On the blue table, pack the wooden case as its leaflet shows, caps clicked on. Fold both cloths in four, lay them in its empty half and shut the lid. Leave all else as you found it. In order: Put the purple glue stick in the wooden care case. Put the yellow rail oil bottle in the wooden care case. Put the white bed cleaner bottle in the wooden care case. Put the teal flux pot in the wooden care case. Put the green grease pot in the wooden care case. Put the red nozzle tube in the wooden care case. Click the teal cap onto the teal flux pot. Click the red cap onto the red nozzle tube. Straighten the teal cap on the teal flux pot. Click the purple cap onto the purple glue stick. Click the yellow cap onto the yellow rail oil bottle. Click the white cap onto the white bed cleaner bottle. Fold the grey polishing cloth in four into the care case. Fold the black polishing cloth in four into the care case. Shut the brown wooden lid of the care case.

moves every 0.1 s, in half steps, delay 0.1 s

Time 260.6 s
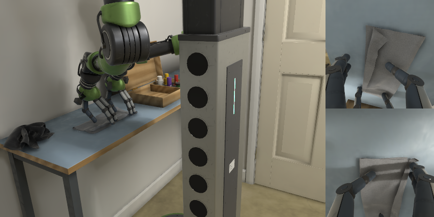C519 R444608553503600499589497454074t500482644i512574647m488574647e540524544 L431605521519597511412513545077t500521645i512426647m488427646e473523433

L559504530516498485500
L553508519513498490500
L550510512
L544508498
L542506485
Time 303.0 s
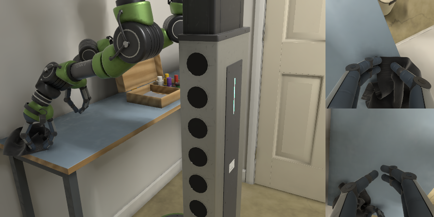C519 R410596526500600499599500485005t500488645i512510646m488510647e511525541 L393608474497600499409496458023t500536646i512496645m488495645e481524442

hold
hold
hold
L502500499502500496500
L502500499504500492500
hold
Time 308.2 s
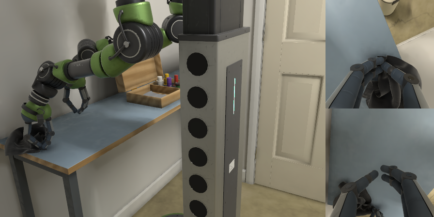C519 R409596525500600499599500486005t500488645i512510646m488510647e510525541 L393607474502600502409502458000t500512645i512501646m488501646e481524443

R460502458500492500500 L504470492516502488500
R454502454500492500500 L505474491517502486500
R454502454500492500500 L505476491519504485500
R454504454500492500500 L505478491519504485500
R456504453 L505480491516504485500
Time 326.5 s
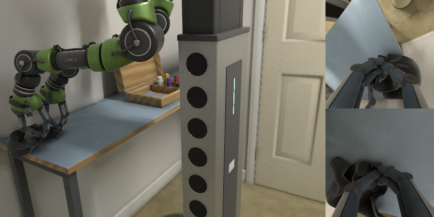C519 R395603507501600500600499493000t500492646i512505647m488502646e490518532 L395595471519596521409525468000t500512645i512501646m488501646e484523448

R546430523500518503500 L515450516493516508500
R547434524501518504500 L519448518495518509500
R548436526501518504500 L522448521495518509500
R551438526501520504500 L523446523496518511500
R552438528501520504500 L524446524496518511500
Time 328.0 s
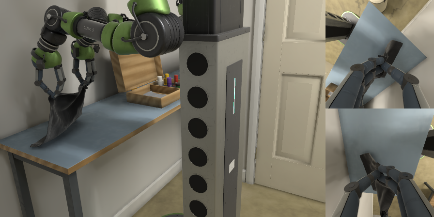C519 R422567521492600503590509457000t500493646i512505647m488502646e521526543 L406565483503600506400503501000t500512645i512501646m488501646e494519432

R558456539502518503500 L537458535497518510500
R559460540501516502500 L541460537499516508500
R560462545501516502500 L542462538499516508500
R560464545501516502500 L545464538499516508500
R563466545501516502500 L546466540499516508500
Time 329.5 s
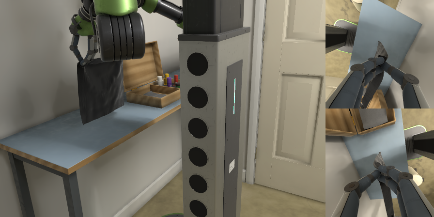C519 R455545545489599510571515432000t500493646i512505647m488502646e551522553 L429544504486599506407485533000t500511645i512501646m488501646e472518416

R513492510 L512492509
R506496505 L505496504500502500500
hold
hold
L502500499
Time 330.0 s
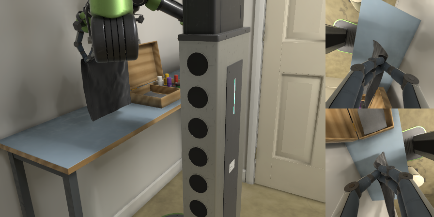C519 R458543548489599511569515430000t500493646i512505647m488502646e553521554 L431543507486599506408484536000t500511645i512501646m488501646e470519417

hold
hold
hold
hold
hold
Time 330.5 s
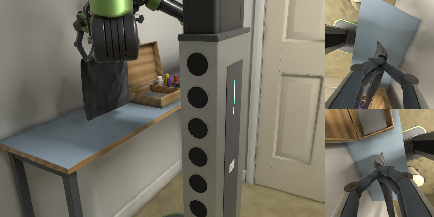C519 R458543548489599511569516430000t500493646i512505647m488502646e553521554 L431543507486599506408484536000t500511645i512501646m488501646e470519417

hold
hold
hold
hold
hold
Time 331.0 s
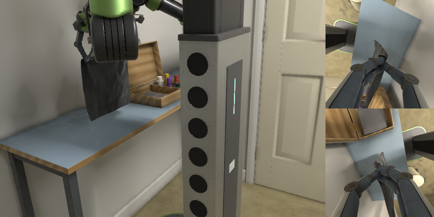C519 R458543548489599511569515430000t500493646i512505647m488502646e553521553 L431543507486599506408484536000t500511645i512501646m488501646e470519417

hold
hold
hold
hold
hold
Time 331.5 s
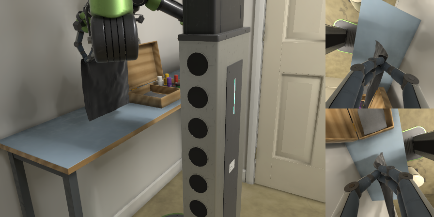C519 R458543548489599511569516430000t500493646i512505647m488502646e553521554 L431543507486599506408484536000t500511645i512501646m488501646e470519417

hold
hold
hold
hold
hold
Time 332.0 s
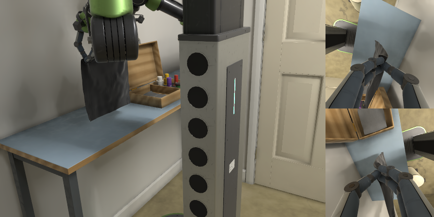C519 R458543548489599511569516430000t500493646i512505647m488502646e553521553 L431543507486599506408484536000t500511645i512501646m488501646e470519417

hold
hold
R509504495498500497500 L506504495499502498500
R515510491495498496500 L513510490496502495500
R526518485491496492500 L524518482495504491500
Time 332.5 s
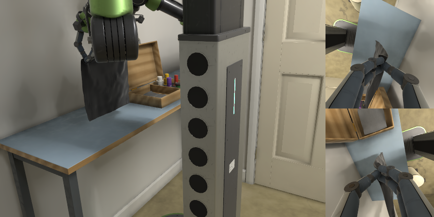C519 R458543548489599511570515430000t500493646i512505647m488502646e553521554 L431543506486599506408485536000t500511645i512501646m488501646e470519417

R534522481490494490500 L532524475495506486500
R540526479487494487500 L536528472492506483500
R541528478487494487500 L536528472492506483500
R540530479487494487500 L535530473492506483500
R534530481489494489500 L528530478493506485500
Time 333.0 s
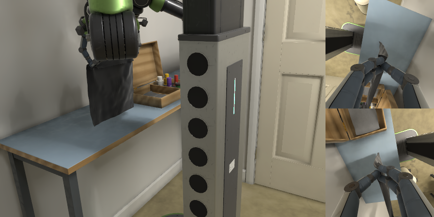C519 R464548544495600504572506431000t500493646i512505647m488502646e557519555 L437547502494600503408493539000t500511645i512501646m488501646e470517413

R520532490491494489500 L516530485496506488500
R504532499 L502530496497504492500
R487532510 L486532505
R476532518500498500500 L474532515
R467532523501500502500 L466532521501500502500
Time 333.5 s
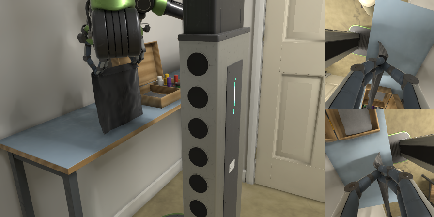C519 R467554542502600499575498434000t500493646i512505647m488502646e560518555 L440553500501600500410501543000t500511645i512501646m488501646e472516410

R464532525504500505500 L461532525502500503500
R461532528504500505500 L460532526502500506500
R461532528505500506500 L460532526503500508500
R461532528506500508500 L460532526505500509500
R461534525506500508500 L460532526505500509500
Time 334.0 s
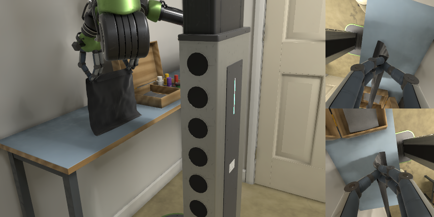C519 R461560547500600500575500434000t500493646i512505647m488502646e557520550 L433559504500600500410500543000t500511645i512501646m488501646e475518416

R461534525506500508500 L458532525505500509500
R460534526509500508500 L460532523505500509500
R461532528509500508500 L460532523506500511500
R461532528509500508500 L460534526504500512500
R462532527507500509500 L460534526504500512500
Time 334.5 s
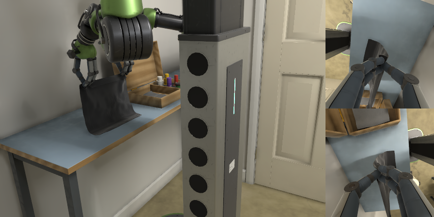C519 R453566552495600504575506434000t500493646i512505647m488502646e554521548 L425566509495600503410494543000t500511645i512501646m488501646e476519420

R462532527507500509500 L460532526504500512500
R462534527507500509500 L460532526506500511500
R461534528506500508500 L461532525506500511500
R460534526508500507500 L461534525505500509500
R460532526509500508500 L460532523505498509500
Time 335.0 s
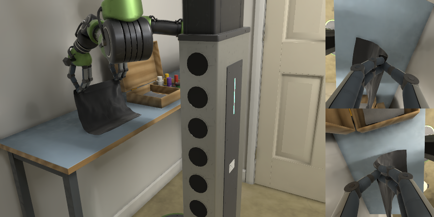C519 R446573557490599508574513435000t500493646i512505647m488502646e550522546 L418572514488599506411487543000t500511645i512501646m488501646e476521425

R460532526509500508500 L460532526505500509500
R462532527507500509500 L460532526506500511500
R462532527507500509500 L460532526506500511500
R462532527507500509500 L461532525504500512500
R464530525508500507500 L464530523503500510500
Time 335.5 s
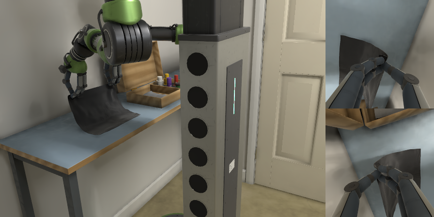C519 R438579562485598512574519435000t500493646i512505647m488502646e545523545 L410579519482598509411480542000t500511645i512501646m488501646e475522430

R469528522508500507500 L466526521505500509500
R475522517 L472520516
R481516512 L479514512502500506500
R489508509502500503500 L488508507
hold
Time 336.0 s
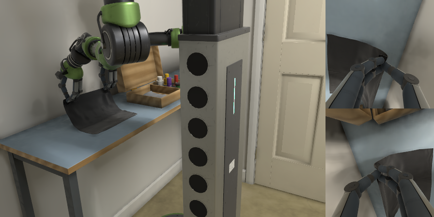C519 R432585565482597516573524436000t500493646i512505647m488502646e541524544 L404584523478597511413475542000t500511645i512501646m488501646e473524435

hold
hold
hold
R500504497499500498500 L500504497499498498500
R502510493498500497500 L499510493499498496500
R504518489494500492500 L501518489497500492500
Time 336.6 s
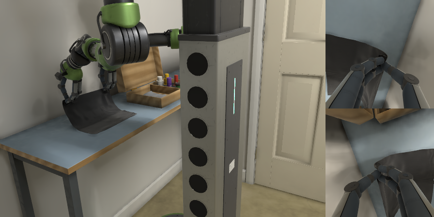C519 R431585566481597516573525436000t500493646i512505647m488502646e540524544 L403585524477597511413474542000t500511645i512501646m488501646e473524435

R507522487493500491500 L503522485496500488500
R512522483490500487500 L509522483493500485500
R518520481489500486500 L515520481492500483500
R524516479488500484500 L520516480491500482500
R530514479486500485500 L525512480491500482500
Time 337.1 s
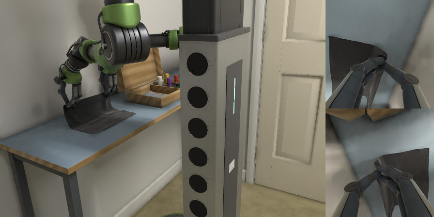C519 R433589563487599511574517435000t500493646i512505647m488502646e538525544 L405589521484598508411482542000t500511645i512501646m488501646e473524436

R532512480486500485500 L530510479491500482500
R532510480486500485500 L531510478491500482500
R532510480486500483500 L531510478491500482500
R532510480486500483500 L531512478491500482500
R532512480486500483500 L531512478490500480500
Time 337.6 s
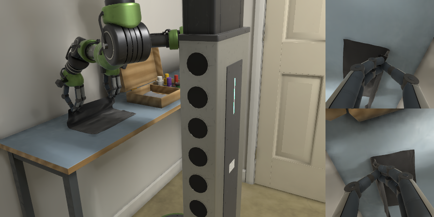C519 R438592559497600502575504434000t500493646i512505647m488502646e539525544 L410591517496600502410496543000t500511645i512501646m488501646e473524436

R531514481485500484500 L530514479490500480500
R531516481485500484500 L530516479490502480500
R531518481485498484500 L530516479490502480500
R531518481486498483500 L530516479491502482500
R531518481488498484500 L530518479491500482500
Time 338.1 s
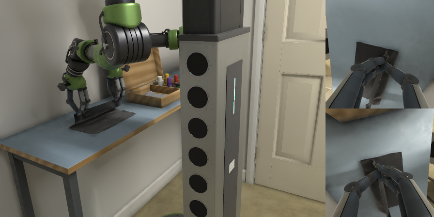C519 R444595555508599493575489435000t500493646i512505647m488502646e538525544 L416594513509599496410510543000t500511645i512502646m488501646e474524437

R531518481488500484500m500484492 L530518479491500482500
R531518481488500484500 L530518479490500480500
R529516482486500485500 L528516481491502482500
R525514483487498487500 L525514483492502483500
R520512487490498490500 L520512487495500486500
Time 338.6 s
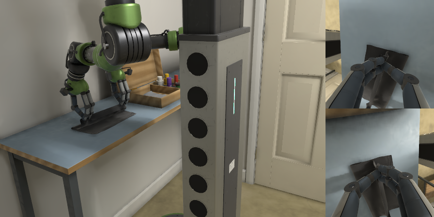C519 R450599551518597484574476437000t500493646i512505647m488502646e538525543 L422598510521597489413524543000t500511645i512502646m488501646e473524438

R515508491494498492500 L514508489495500491500
R511504494496500495500 L509506493
hold
L503500498
hold
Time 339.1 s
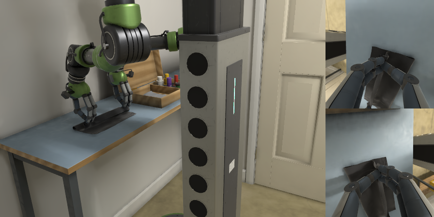C519 R453600550523595480573469438000t500493646i512505647m488502646e537525543 L424600508527595487415530542000t500512645i512502646m488501646e473524439

hold
R503502498 L505502496
R505504496 L508504494
R511508494 L513508490
R512510493 L515510491
R512514493 L515514491
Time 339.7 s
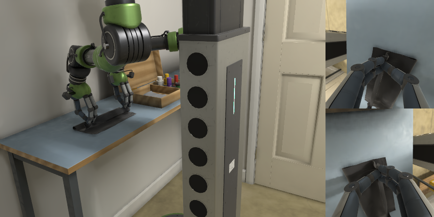C519 R454601549523595480572469438000t500493646i512505647m488502646e538525543 L426600507527595487415531542000t500512645i512502646m488501646e473524438

R511516494501500502500 L514516492501500502500
R509518495502500503500 L509518493502500503500
R506518498504500505500 L506518495504500505500
R503516498 L503514498
L502512499501500504500
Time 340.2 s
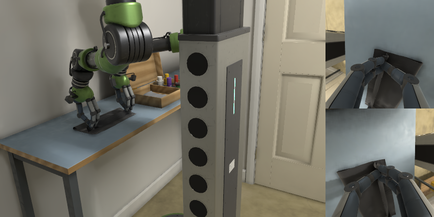C519 R455604548522596481573471438000t500493646i512505647m488502646e539525544 L428604506526596488414529542000t500512645i512502646m488501646e474524436

R502506499
hold
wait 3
Rt500520489i500485492m500487493 Lt500483491i500511493m500512493
Rt500507494i500496496m500499497 Lt500493496i500499497m500499497
Rt500492499i500509499m500513500 Lt500504500i500484500m500485500
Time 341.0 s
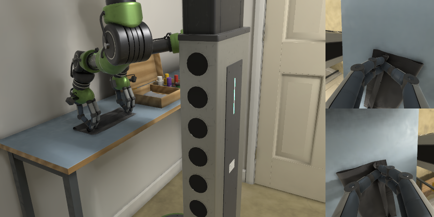C519 R455605548521596481573472438000t500493646i512505647m488502646e539525544 L427605506524596488414527542000t500512645i512502646m488501646e474524435

Rt500487500i500513500m500517501 Lt500509501i500482501m500482501
Rt500486501i500515501m500517501 Lt500511502i500481501m500481501
Rt500492501i500509501m500509501 Lt500507501i500490501m500489501
Ri500503500 Lm500496501
hold
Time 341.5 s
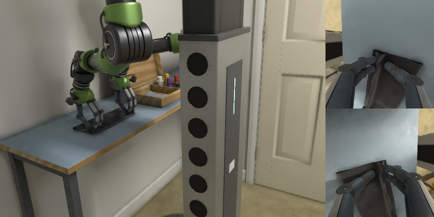C519 R455606548521596481573472438022t500480645i512519646m488519646e540525544 L427605506524596488414527542022t500520645i512481646m488481646e474524435

Lm500501500
Rt500501500 Lt500499500
Rm500499500
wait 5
R502492499502500503500 L503490498501500502500
R502482499504500505500 L503482498502500503500
R503470498505502506500 L503470498505498506500
R503460498509502508500 L504460499506498511500
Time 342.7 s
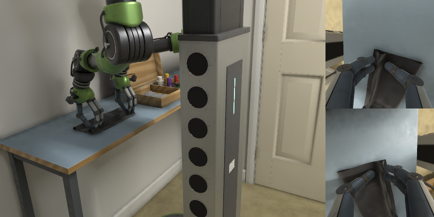C519 R455604548520596482573473438022t500480645i512519646m488519647e540524544 L428604506524596488413526543022t500520645i512480646m488481647e475523435

R504454499510504510500 L502454499507496515500
R503452500513506513500 L502452499508496517500
R500454500513506513500 L500454500508494517500
R500458500511506514500 L500458500507494515500
R499466498509504511500 L500466500505494514500
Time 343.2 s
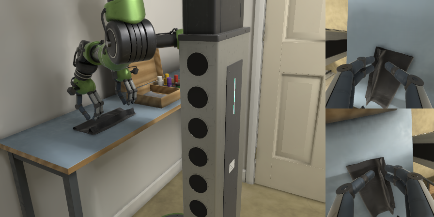C519 R455596548512599489573483434022t500480645i512519646m488519647e546523545 L427595506515599493410516541022t500520645i512480646m488481647e477522429

R500476500506504508500 L500474500505496509500
R500486500
R500492500502502503500
hold
hold
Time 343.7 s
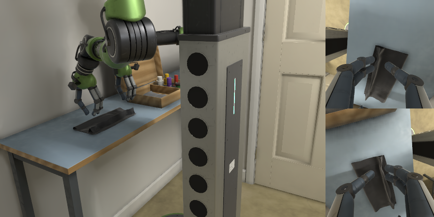C519 R455592548508599492572489432022t500480645i512519646m488519647e548523546 L427591506510599496409511539022t500520645i512480646m488481647e477521426

hold
R499504496501498502500t500496500i500504500m500504500 L504504502500502503500t500504500i500497500m500496500
R498510491504496502500 L506510505501502504500
R495518486505494504500 L510518510502506506500i500497500
R494522482504492505500 L513524513503508508500
R492526481505492506500 L515528516503510508500
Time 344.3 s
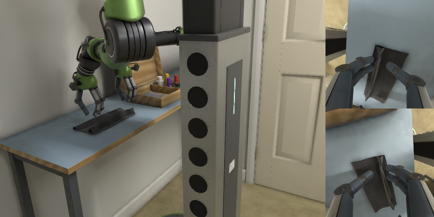C519 R455593548507600494573491433029t500476645i512523646m488522647e549523546 L428593506508600496409509540028t500524645i512478646m488478647e477521425

R491528479505492506500 L515530516505508509500
R491528479506490508500 L515530516505508509500
R491528479506490508500 L515530516506508508500
R494530482505492506500 L514532515505508506500
R495532484505494506500 L510532513504508505500
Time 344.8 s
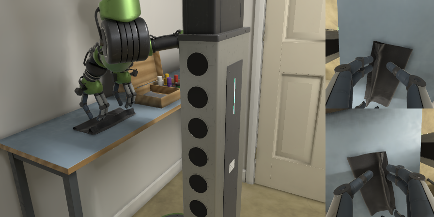C519 R453598544503600498577496437030t500476645i512523646m488523647e548523548 L430598510503600498411503546029t500524645i512477646m488477647e474521424

R497534490 L506534508504506505500
R499534493502496503500 L505534506
R500532497 L504534502
R500530497 L503530500501500502500
R502524499 L502524499
